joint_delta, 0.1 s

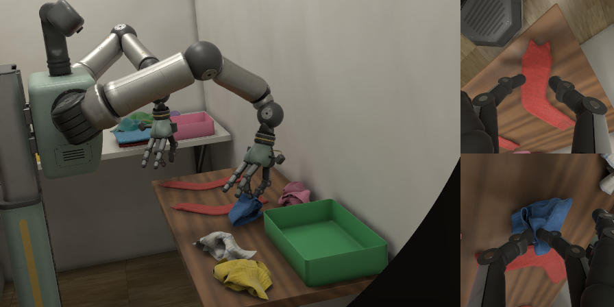R joints 114 16 -137 80 -76 42 -61, 522 -227 69, -36 -14 -92, -85 -35 39, 0, tips 0 -13 144, 23 77 145, 0 5 147, -23 87 141. L joints 123 44 -119 140 -69 11 46, 362 194 92, 0 -1 -100, 72 70 -1, 30, tips 0 25 145, 23 -103 129, 0 -23 147, -23 -100 131. Torso joints 648. Base. Camera -3 -1859 686, 27 92 -27, 95 -30 -9

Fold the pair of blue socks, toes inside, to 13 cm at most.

R479463478453503516450499t500511496i500500500m500481490r500503499 L500500500500500500499499t500500500i500501500m500500500r500497498 B500500500
